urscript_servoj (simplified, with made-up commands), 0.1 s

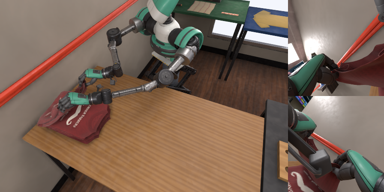R joints 95 2 -92 68 5 -94 100, 703 -2 1021, 65 -29 -70, 58 -40 70, 0, tips 19 45 122, 24 59 126, 5 55 125, -12 50 122, -27 52 110. L joints 81 16 -52 41 119 -8 -73, 854 114 1049, 80 -24 -55, -46 34 -82, 0, tips 12 -44 123, 21 -58 126, 3 -56 126, -12 -50 121, -28 -52 109. Torso joints 213. Base. Camera 871 821 1746, -40 -54 -74, -79 62 -3
right: servoj([1.6631, 0.0404, -1.6125, 1.1915, 0.0953, -1.6441, 1.7404])
right: rq_move(255)
right: set_thumb([0.019, 0.045, 0.122])
right: set_index([0.024, 0.059, 0.126])
right: set_middle([0.005, 0.055, 0.125])
right: set_ring([-0.012, 0.050, 0.122])
right: set_little([-0.027, 0.052, 0.110])
left: servoj([1.4154, 0.2846, -0.9124, 0.7115, 2.0736, -0.1332, -1.2816])
left: rq_move(255)
left: set_thumb([0.012, -0.044, 0.123])
left: set_index([0.021, -0.058, 0.126])
left: set_middle([0.003, -0.056, 0.126])
left: set_ring([-0.012, -0.050, 0.121])
left: set_little([-0.028, -0.052, 0.109])
set_torso([0.213])
set_base([0.000, 0.000, 0.0000])

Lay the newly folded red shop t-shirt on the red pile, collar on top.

right: servoj([1.6622, 0.0402, -1.6134, 1.1938, 0.0944, -1.6462, 1.7414])
right: set_thumb([0.020, 0.073, 0.106])
right: set_index([0.019, 0.036, 0.116])
right: set_middle([0.005, 0.045, 0.120])
left: servoj([1.4110, 0.2854, -0.9066, 0.7137, 2.0733, -0.1340, -1.2866])
left: set_thumb([0.017, -0.057, 0.117])
left: set_index([0.020, -0.046, 0.122])
left: set_middle([0.004, -0.051, 0.123])
set_base([0.000, 0.000, 0.0002])
